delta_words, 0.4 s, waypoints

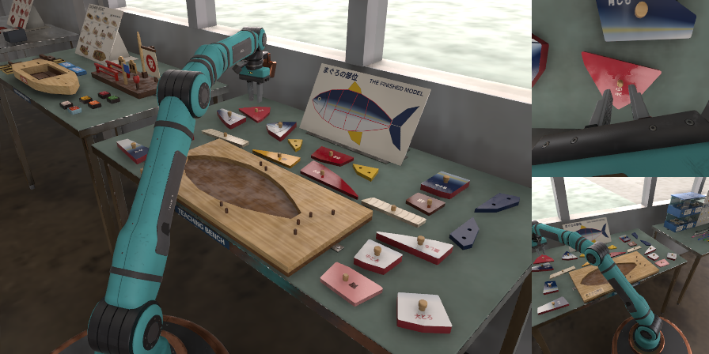R -57 596 1666, 0 100 0, -84 0 54, 28. Base. Camera 663, -1 49 87, 100 3 0

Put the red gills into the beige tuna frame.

R right 2 down 42 away 1 tipaway 0 B500500500
